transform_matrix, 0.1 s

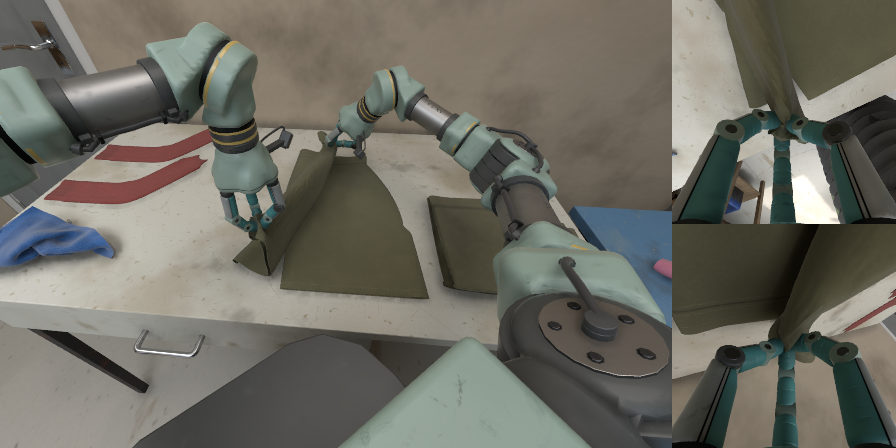R 682 -460 863, 66 13 -74, 59 52 61, 3, tips 0 -9 146, 15 7 146, -1 4 146. L 456 -140 916, 0 0 -100, -66 -75 0, 4, tips 0 8 146, 11 -4 146, -7 -7 146. Base. Head -35 45. Camera 93 -49 1262, 58 -40 -71, -57 -82 0
right matrix: -0.465 0.595 0.656 0.682 0.846 0.518 0.130 -0.460 -0.262 0.615 -0.744 0.863; gripper: 0.003; thumb: 0.000 -0.009 0.146; index: 0.015 0.007 0.146; middle: -0.001 0.004 0.146
left matrix: 0.755 -0.656 0.000 0.456 -0.656 -0.755 -0.002 -0.140 0.001 0.001 -1.000 0.916; gripper: 0.004; thumb: 0.000 0.008 0.146; index: 0.011 -0.004 0.146; middle: -0.007 -0.007 0.146
base: 0.000 0.000 0.000
head: -0.610 0.785

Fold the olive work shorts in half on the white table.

right matrix: -0.478 0.588 0.652 0.704 0.839 0.525 0.141 -0.431 -0.259 0.615 -0.745 0.863; gripper: 0.030; thumb: 0.000 0.017 0.128; index: -0.017 -0.010 0.121; middle: 0.028 -0.017 0.116
left matrix: 0.765 -0.644 0.001 0.472 -0.644 -0.765 0.004 -0.115 -0.002 -0.004 -1.000 0.915; gripper: 0.029; thumb: 0.000 -0.017 0.128; index: -0.022 0.012 0.120; middle: 0.023 0.014 0.119
base: -0.009 -0.011 -0.012
